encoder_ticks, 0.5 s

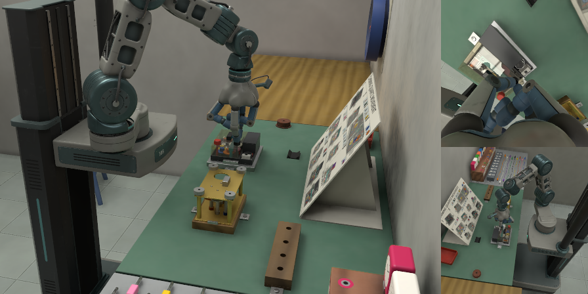R joints 74 -113 13 113 0 54 127, 373 57 91, 0 0 -100, 3 -100 0, 0, tips 0 -10 158, -23 0 98, 0 9 158, -21 0 124. Torso joints 534. Base. Camera 650 -1205 617, -23 89 -40, 97 26 2
2895,759,2195,3336,2046,2662,3496,0,0,-10,158,-23,0,98,0,9,158,-21,0,124,534,0,0,2048

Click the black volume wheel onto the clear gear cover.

2896,759,2210,3346,2046,2637,3496,1,0,-9,157,-23,0,98,0,9,157,-21,0,124,533,0,0,2048
